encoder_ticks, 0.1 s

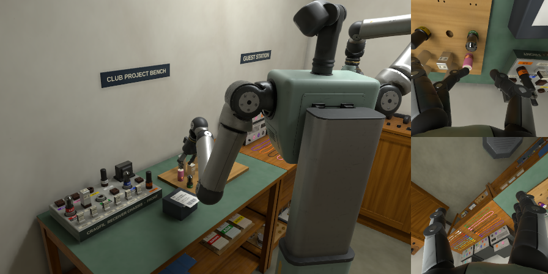R joints -9 137 24 121 -69 44 54, 416 -339 500, 0 0 -100, 0 100 0, 126, tips 0 -75 145, 23 74 147, 0 74 147, -23 74 147. L joints -6 16 3 120 19 -100 -67, 463 384 154, 25 22 -94, -66 76 0, 39, tips 0 29 145, 23 -103 129, 0 -27 147, -23 -99 133. Torso joints 871. Base. Camera -843 501 845, 91 -14 -38, -14 -99 4
1946,3612,2317,3421,1267,2545,2657,126,0,-75,145,23,74,147,0,74,147,-23,74,147,1982,2233,2082,3414,2264,906,1291,39,0,29,145,23,-103,129,0,-27,147,-23,-99,133,871,0,0,2048

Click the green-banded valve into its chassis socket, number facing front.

1947,3612,2317,3421,1267,2545,2657,126,0,-75,145,23,74,147,0,74,147,-23,74,147,1976,2236,2032,3388,2264,949,1340,39,0,29,145,23,-102,130,0,-27,147,-23,-102,129,871,0,0,2048
